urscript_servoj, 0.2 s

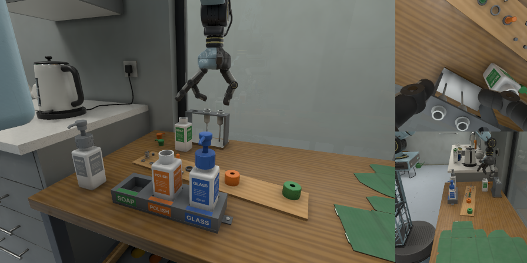R joints 4 50 6 86 -7 45 -108, 819 1 220, 0 0 -100, -38 93 0, 58, tips 0 -49 175, 30 125 157, 0 32 161, -30 125 157. Torso joints 644. Base. Camera 130 -193 339, 89 33 -32, 35 -94 0
servoj([0.0702, 0.8640, 0.1071, 1.5059, -0.1146, 0.7798, -1.8777])
rq_move(158)
set_thumb([0.000, -0.049, 0.175])
set_index([0.030, 0.125, 0.157])
set_middle([0.000, 0.032, 0.161])
set_ring([-0.030, 0.125, 0.157])
set_torso([0.644])
set_base([0.000, 0.000, 0.0000])

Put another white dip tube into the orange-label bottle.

servoj([0.0885, 0.9611, 0.1427, 1.3543, -0.1541, 0.8309, -1.9884])
rq_move(178)
set_thumb([0.000, -0.038, 0.161])
set_middle([0.000, 0.029, 0.160])
set_ring([-0.030, 0.124, 0.158])
set_base([0.000, 0.000, 0.0001])
